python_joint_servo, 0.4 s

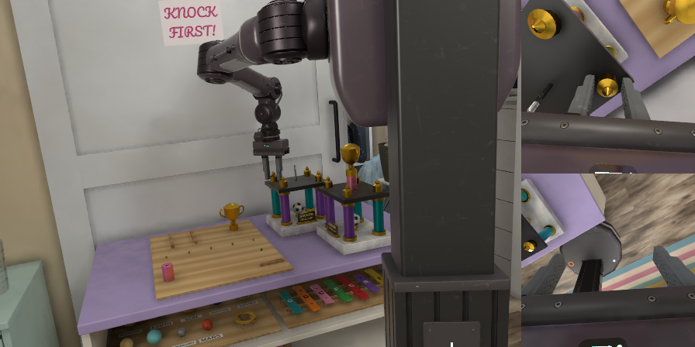R joints 121 46 -113 122 -79 18 163, 407 -177 335, 0 0 -100, 0 -100 0, 110. L joints 85 43 -102 66 -74 2 92, 570 326 170, 0 0 -100, 38 92 0, 33. Torso joints 816. Base. Camera -740 181 459, 97 14 -21, 12 -99 -9
right.servo_j([2.103, 0.803, -1.966, 2.123, -1.380, 0.306, 2.848])
right.gripper.move(0.110)
left.servo_j([1.481, 0.747, -1.778, 1.160, -1.292, 0.042, 1.605])
left.gripper.move(0.033)
torso.move(0.816)
base.move(0.000, 0.000, 0.000)

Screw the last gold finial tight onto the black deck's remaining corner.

left.servo_j([1.486, 0.741, -1.790, 1.154, -1.289, 0.050, 1.871])
left.gripper.move(0.013)
